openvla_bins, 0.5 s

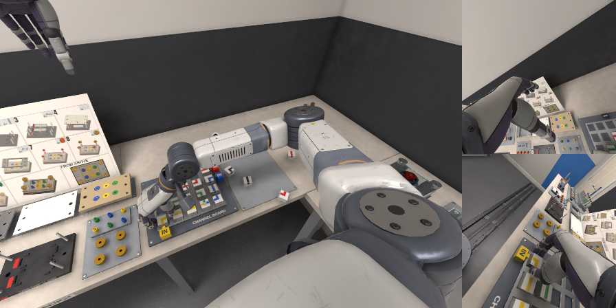R -205 192 559, 0 70 72, -92 29 -28, 29, tips 16 24 124, 24 69 126, 7 69 126, -10 42 58, -22 41 52. L -325 -187 372, 0 70 71, 61 57 -56, 96, tips 15 12 123, 21 -106 124, 4 -106 125, -13 -107 122, -28 -104 102. Base. Camera 1429, 0 -70 -71

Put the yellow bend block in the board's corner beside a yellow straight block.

143 106 110 131 122 120 109 128 125 128 128 132 128 128 132 128 128 127 131 128 127 130 128 128 128 128 128 128 255 128 128 128 128 128 128 128 128 128 128 128 128 128 128 128 128 128 128
